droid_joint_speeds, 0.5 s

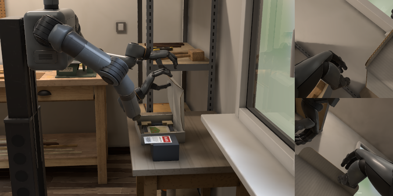R joints 59 21 -109 75 -59 -102 133, 565 56 278, 99 11 -5, 5 2 100, 28, tips 17 27 123, 26 71 124, 6 73 124, -15 75 121. L joints 3 57 -28 120 -20 -47 65, 594 273 293, 59 17 -79, -81 11 -58, 24, tips 17 -27 124, 25 -67 125, 6 -67 125, -14 -68 121. Torso joints 809. Base. Camera 445 -1736 699, 1 96 -27, 100 -1 0

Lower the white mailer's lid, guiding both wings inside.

[0.13, 0.87, 0.02, 0.97, 0.29, 0.49, -0.36, 0.58, 0.000, 0.000, 0.000, 0.000, 0.000, 0.000, 0.000, 0.000, 0.000, 0.000, 0.000, 0.000, -0.01, 0.01, 0.01, 0.00, 0.00, 0.01, 0.00, 0.75, 0.000, 0.000, 0.000, 0.000, 0.000, 0.000, 0.000, 0.000, 0.000, 0.000, 0.000, 0.000, -0.001, 0.000, 0.000, -0.002]
